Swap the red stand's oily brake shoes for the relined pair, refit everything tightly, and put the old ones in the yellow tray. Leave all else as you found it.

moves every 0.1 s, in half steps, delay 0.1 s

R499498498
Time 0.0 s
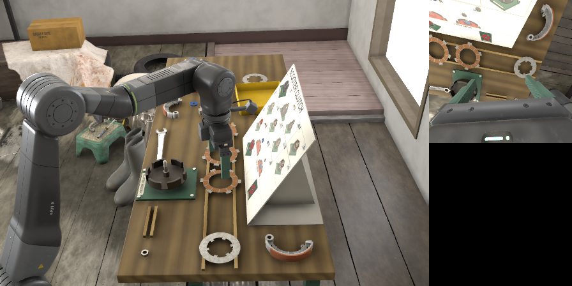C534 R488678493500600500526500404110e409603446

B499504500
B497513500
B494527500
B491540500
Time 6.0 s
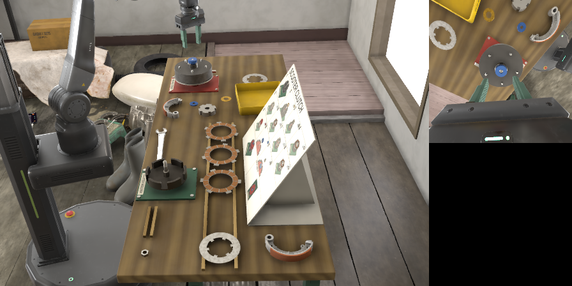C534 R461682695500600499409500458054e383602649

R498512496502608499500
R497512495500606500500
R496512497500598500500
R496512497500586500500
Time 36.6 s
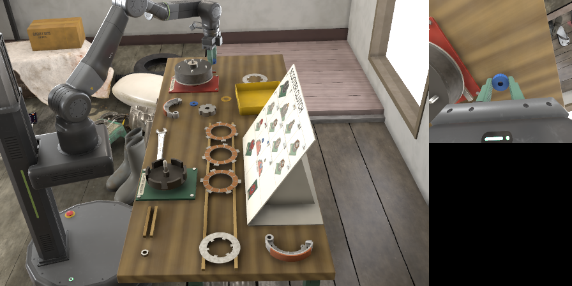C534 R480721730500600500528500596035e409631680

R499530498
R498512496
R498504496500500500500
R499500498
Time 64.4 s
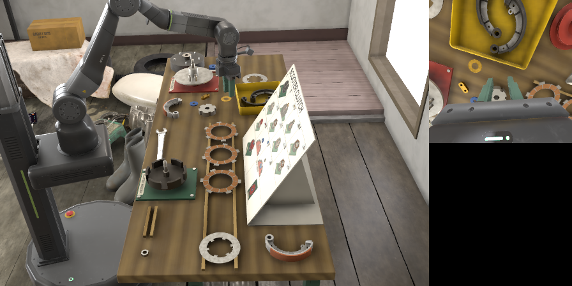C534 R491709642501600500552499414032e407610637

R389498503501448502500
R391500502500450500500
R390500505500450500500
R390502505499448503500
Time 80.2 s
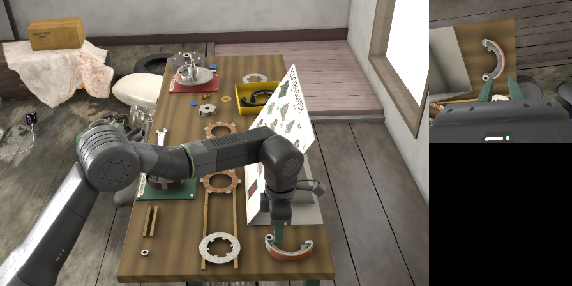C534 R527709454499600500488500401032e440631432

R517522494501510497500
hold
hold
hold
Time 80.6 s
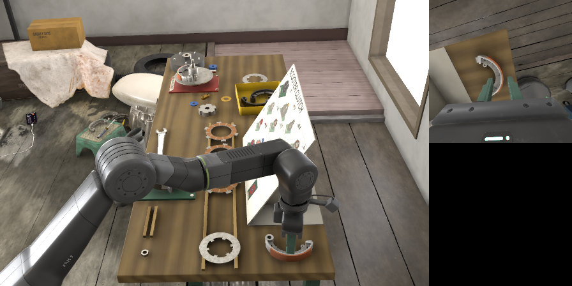C534 R530714453500600500482500402032e442633432

R495512503500500500503
R490524507
R493534508
R496536505
R498536501
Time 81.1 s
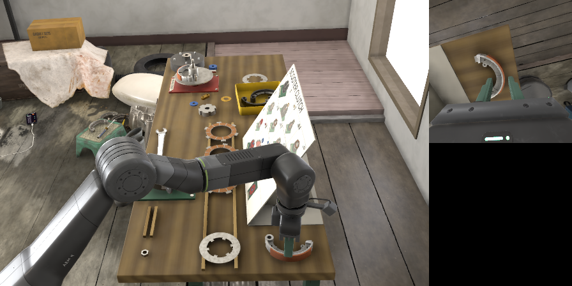C534 R529719455500600500482500402035e443634433

R497530499500498500500
R497518499
hold
hold
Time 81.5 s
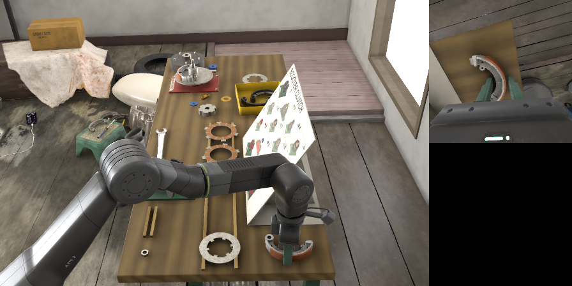C534 R529725455500600500483500401035e444636434

R499498498499500498465
hold
hold
hold
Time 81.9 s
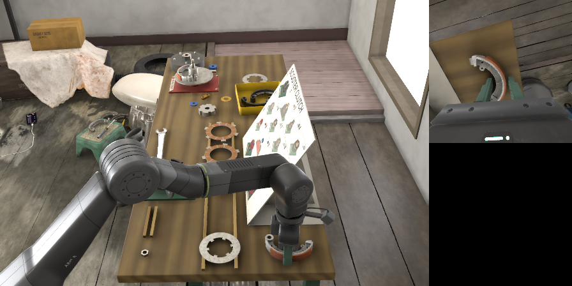C534 R529725455500600500483500401035e444636434

hold
hold
R497494499
R497478499
R496456500500496500500
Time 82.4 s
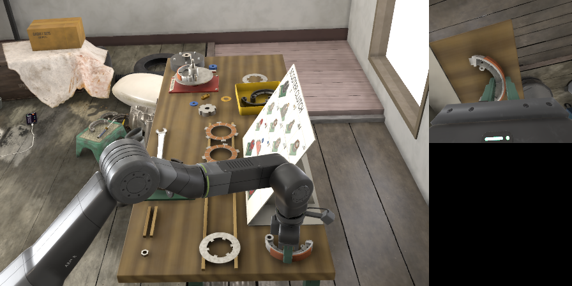C534 R529725455500600500483500401022e444635434

R481434503500478500500
R462422508500456500500
R438422516500434500500
R426432522500416500500
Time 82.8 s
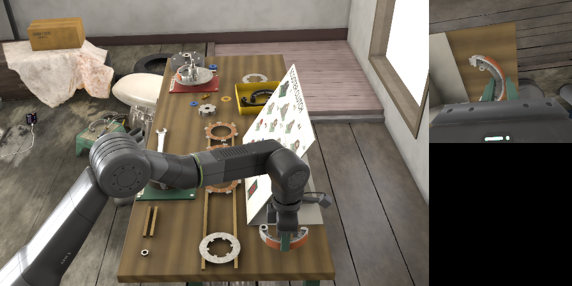C534 R524711456501600500506500400022e435626432

R421440529501408502500
R421444538501408502500
R425448547500408500500
R434452552500410500500
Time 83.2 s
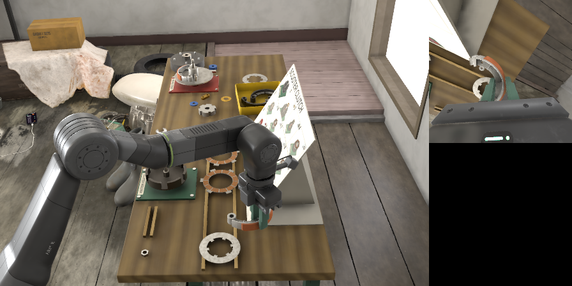C534 R509700462500600500560500420022e424617432

R451460545500426500500
R468470534500448500500
R484484517500472500500
hold
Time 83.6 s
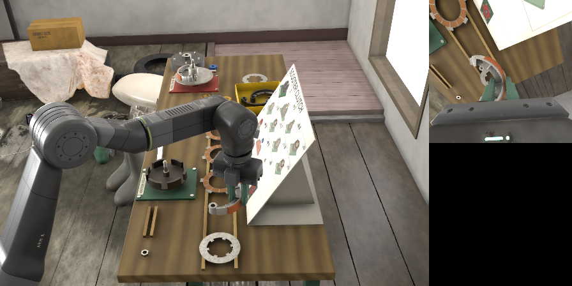C534 R498691472501600500594499465022e416612434

R499498498
hold
hold
B500503500
B501507500
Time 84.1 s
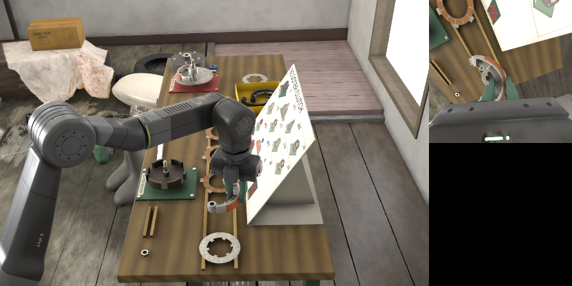C534 R498691473501600500594499466022e416612434

B503513500
B504519500
B504524500
B505529500
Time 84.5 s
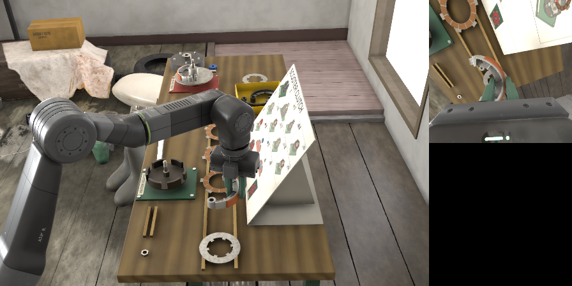C534 R498691479501600500594500466022e415612441

B506534500
B507539500
B508543500
B509548500
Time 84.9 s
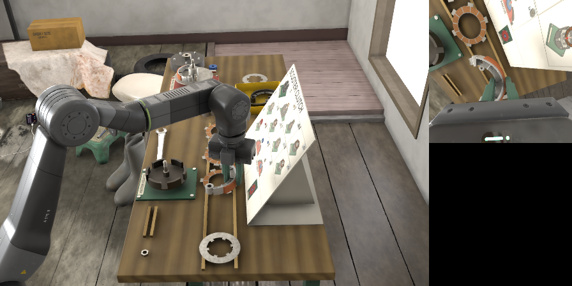C534 R496691494501600500594500466022e413612458

B509552500
B510555500
B510559500
B511562500
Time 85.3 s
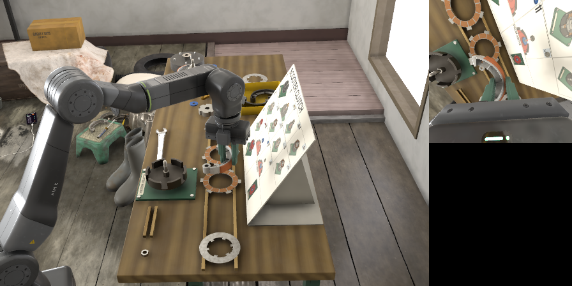C534 R493691517501600500594499466022e411612482

B512565500
B512567500
B512570500
B513572500
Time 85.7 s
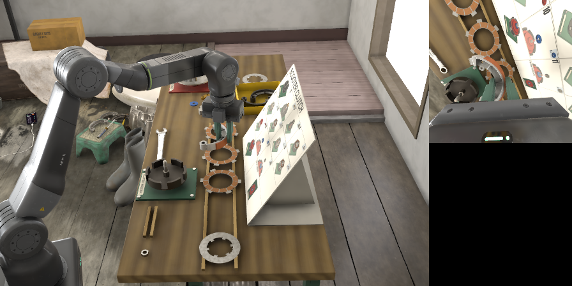C534 R491691545501600500594500466022e408612511

B513573500
B513573500
B513574501
B514574501
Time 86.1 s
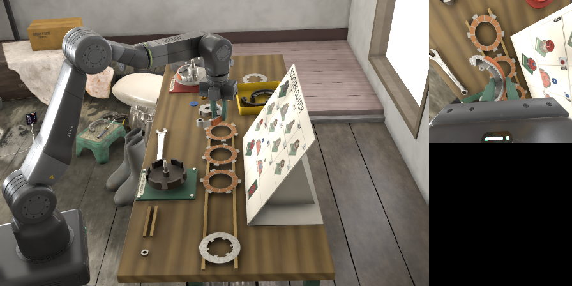C534 R488691573501600500594499466022e405612534

B514574500
B513573500
B513573500
B513571500
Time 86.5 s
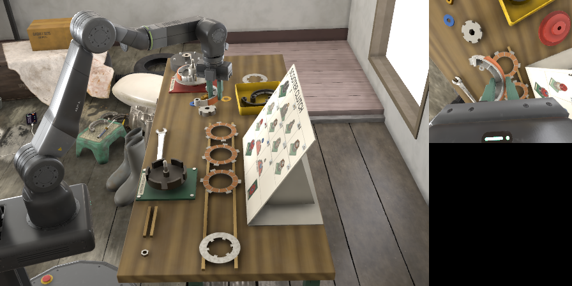C534 R484691610501600500594499466022e401612574

B513569500
B512567500
B511564500
B511561500
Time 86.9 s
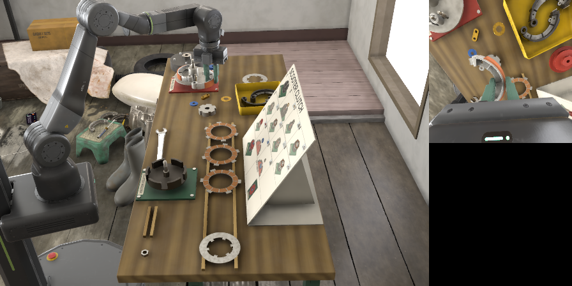C534 R481691636501600500594499466022e399612597

B510558500
B510555500
B509551500
B508546500
